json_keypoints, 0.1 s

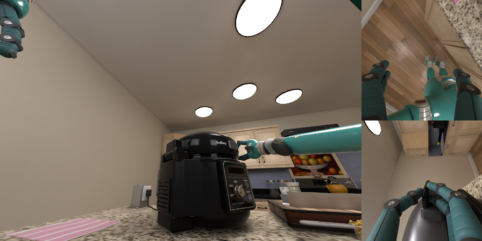R 632 -588 1223, 99 -2 16, 16 -2 -99, 2, tips 0 -4 143, 12 18 148, -12 11 144. L 383 241 1243, 0 0 -100, 0 -100 0, 126, tips 0 75 145, 12 -74 147, -12 -74 147. Camera 161 -29 1052, 79 -38 47, -43 -90 0
{"right": {"points": [514.0, -586.3, 1203.9, 630.6, -588.1, 1234.0, 634.1, -588.5, 1212.7], "thumb": [0.0, -3.8, 143.4], "index": [11.5, 18.5, 147.7], "middle": [-11.5, 11.3, 144.3]}, "left": {"points": [383.0, 241.3, 1362.7, 382.9, 168.3, 1242.7, 382.9, 314.4, 1242.7], "thumb": [0.0, 75.1, 145.4], "index": [11.5, -74.1, 146.5], "middle": [-11.5, -74.1, 146.5]}}

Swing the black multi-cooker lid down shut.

{"right": {"points": [511.5, -585.3, 1199.1, 628.2, -587.6, 1228.6, 631.5, -587.7, 1208.9], "thumb": [0.0, 6.1, 137.3], "index": [11.5, -0.9, 140.1], "middle": [-11.5, 5.4, 141.8]}, "left": {"points": [381.7, 241.8, 1362.9, 381.7, 168.7, 1242.9, 381.6, 314.8, 1242.9]}}
